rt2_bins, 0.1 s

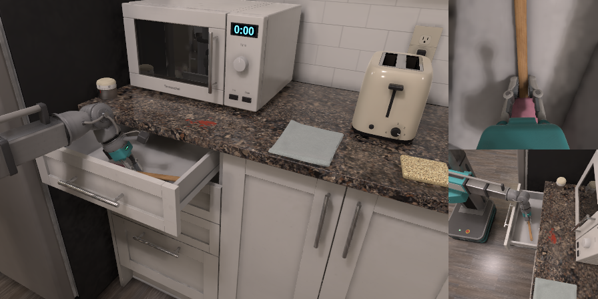R 217 744 787, 38 25 -89, 29 -95 -14, 15. Camera 785 131 1318, -37 79 -49, 89 45 3

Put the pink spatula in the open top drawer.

0 128 128 129 128 128 128 254
